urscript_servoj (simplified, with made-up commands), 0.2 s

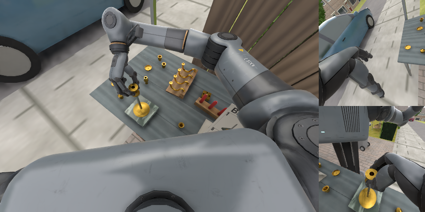R joints 77 22 -70 72 -55 103 117, 364 62 229, -34 -37 -87, -77 64 3, 18, tips 17 28 123, 25 62 124, 6 64 124, -14 43 56. L joints -32 72 75 125 95 -97 13, 346 498 409, 0 0 -100, -100 0 0, 96, tips 17 13 122, 29 -106 123, 6 -107 125, -18 -107 121. Torso joints 596. Base. Head -8 65. Camera 111 -8 589, 42 -6 -90, -13 -99 0
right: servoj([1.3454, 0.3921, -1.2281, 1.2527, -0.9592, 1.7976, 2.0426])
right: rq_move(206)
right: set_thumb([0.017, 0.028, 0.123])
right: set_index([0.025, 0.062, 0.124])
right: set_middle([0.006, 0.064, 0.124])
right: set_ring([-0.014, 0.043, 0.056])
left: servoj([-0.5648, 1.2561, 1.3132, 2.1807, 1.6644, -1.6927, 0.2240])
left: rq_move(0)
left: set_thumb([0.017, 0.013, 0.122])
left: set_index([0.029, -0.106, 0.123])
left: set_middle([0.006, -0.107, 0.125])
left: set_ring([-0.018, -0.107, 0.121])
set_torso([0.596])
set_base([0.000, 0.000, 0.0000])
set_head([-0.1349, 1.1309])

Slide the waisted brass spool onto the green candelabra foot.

right: servoj([1.3357, 0.3880, -1.2378, 1.2468, -0.9690, 1.7895, 2.0302])
right: rq_move(245)
right: set_thumb([0.019, 0.040, 0.120])
right: set_index([0.025, 0.055, 0.122])
right: set_middle([0.006, 0.060, 0.122])
right: set_ring([-0.013, 0.043, 0.056])
set_base([0.000, 0.000, 0.0002])
